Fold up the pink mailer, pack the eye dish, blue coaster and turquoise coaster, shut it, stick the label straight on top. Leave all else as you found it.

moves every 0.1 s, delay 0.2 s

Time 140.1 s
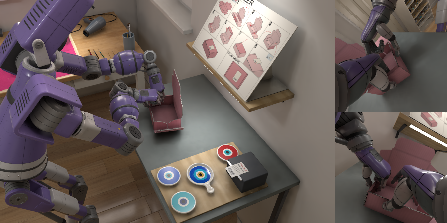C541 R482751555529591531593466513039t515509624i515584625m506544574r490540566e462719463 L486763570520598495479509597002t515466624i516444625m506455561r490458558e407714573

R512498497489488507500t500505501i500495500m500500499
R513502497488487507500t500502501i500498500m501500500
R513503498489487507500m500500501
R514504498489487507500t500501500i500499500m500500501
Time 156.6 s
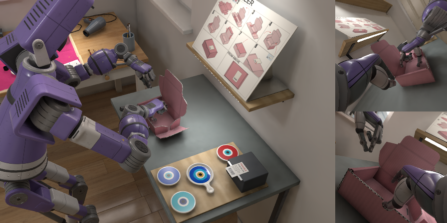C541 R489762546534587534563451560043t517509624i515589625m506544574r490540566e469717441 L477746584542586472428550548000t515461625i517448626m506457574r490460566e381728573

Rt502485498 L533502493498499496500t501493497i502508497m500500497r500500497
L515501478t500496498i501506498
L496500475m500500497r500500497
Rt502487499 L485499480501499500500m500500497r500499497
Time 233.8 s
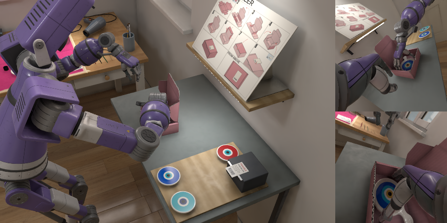C541 R485760542493600503516498599096t515483621i521610621m504611622r488611619e477704444 L457733577519598490413521544014t515474624i515433625m507457575r490460566e364724581

R484465489499501499500
R476474477499501498500
R473483465499501498500
R486493455
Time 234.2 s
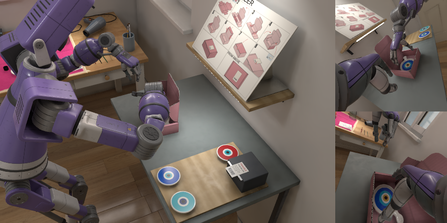C541 R479746538495600502517499599096t515483621i521610621m504611622r488612619e480698438 L457733577519598490413521544014t515474624i515433625m507457575r490460566e364724581

R503497450499500499500e496489452
R513500448e493485449
R515500447e489483448
R515500447500500501500e486481450
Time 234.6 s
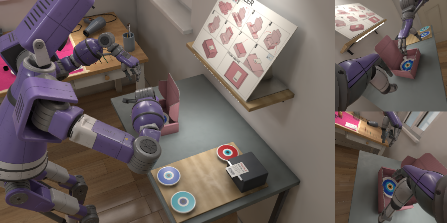C541 R478744518497600502518499598096t515483621i521610621m504611622r488612619e478695419 L457733577519598490413521544014t515474624i515433625m507457575r490460566e364724581

R515500448e483482453
R517501447e480481455
R516502448
R517504449
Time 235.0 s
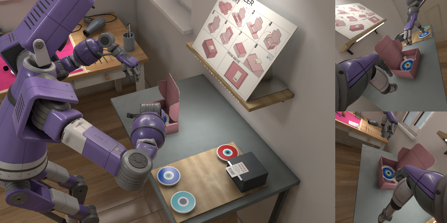C541 R484744496497600502517499598096t515483621i521610621m504611622r488612619e471687399 L457733577519598490413521544014t515474624i515433625m507457575r490460566e364724581

R517506449
R518507449499501500500
R518508449
R518509449500501500500
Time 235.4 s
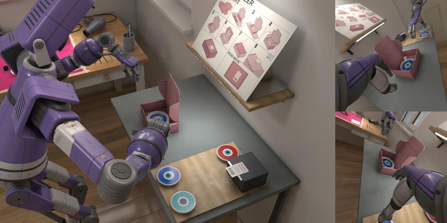C541 R491746476497600502518499598096t515483621i521610621m504611622r488612619e461680385 L457733577519598490413521544014t515474624i515433625m507457575r490460566e364724581

R517508452500501500500
R511505470
R505502488
hold
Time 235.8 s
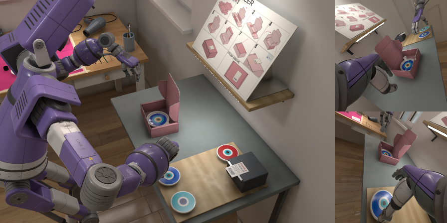C541 R497749457497600502519499598096t515483621i521610621m504611622r488612619e454675378 L457733577519598490413521544014t515474624i515433625m507457575r490460566e364724581

hold
hold
hold
R500515499
R500530498
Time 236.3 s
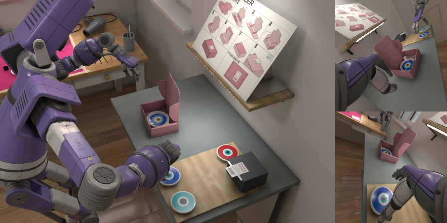C541 R497749457497600502519499598096t515483621i521610621m504611622r488612619e454675378 L457733577519598490413521544014t515474624i515433625m507457575r490460566e364724581

R500535497
R500529499
R500521500
R500514500
